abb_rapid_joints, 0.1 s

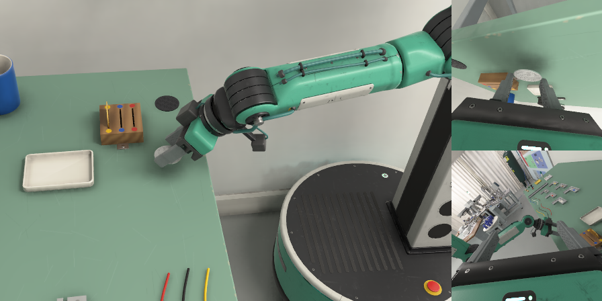R joints 18 2 -6 98 80 -89 142, 555 -15 367, 0 98 -21, 90 -9 -42, 110. L joints 6 -5 12 81 20 -52 137, 620 244 44, 62 -23 -75, 36 93 1, 49. Torso joints 886. Camera 645 1000 759, -12 -72 -69, -99 11 6
T_ROB_R: MoveAbsJ [17.9,1.9,-6.4,97.9,80.1,-88.7,141.6], vmax, fine, tool0;
T_ROB_R: g_MoveTo 110.0;
T_ROB_L: MoveAbsJ [5.5,-4.7,12.2,81.0,20.3,-51.5,137.4], vmax, fine, tool0;
T_ROB_L: g_MoveTo 49.5;
Set_torso [886.4];

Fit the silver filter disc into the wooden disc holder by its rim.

T_ROB_R: MoveAbsJ [17.9,1.9,-6.4,98.0,80.0,-88.7,141.7], vmax, fine, tool0;
T_ROB_L: MoveAbsJ [4.8,-3.4,9.5,82.9,19.1,-51.4,134.7], vmax, fine, tool0;
T_ROB_L: g_MoveTo 39.9;
